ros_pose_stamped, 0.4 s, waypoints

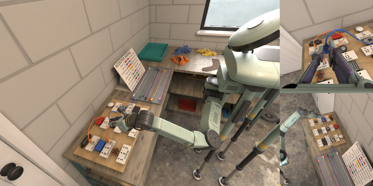R 766 432 212, 83 -11 -54, -24 -96 -17, 12. Base. Camera 439 808 812, 28 -71 -64, -94 -33 -5
pose: {position: {x: 0.7663, y: 0.4323, z: 0.2117}, orientation: {x: -0.866, y: 0.146, z: -0.479, w: 0.017}}
gripper: {position: 0.0123}
base: {forward: 0.0000, left: 0.0000, turn_left: 0.000}

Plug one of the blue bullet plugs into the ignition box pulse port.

pose: {position: {x: 0.7608, y: 0.4879, z: 0.1346}, orientation: {x: -0.830, y: 0.031, z: -0.557, w: 0.000}}
gripper: {position: 0.0073}
base: {forward: 0.0000, left: 0.0001, turn_left: 0.000}
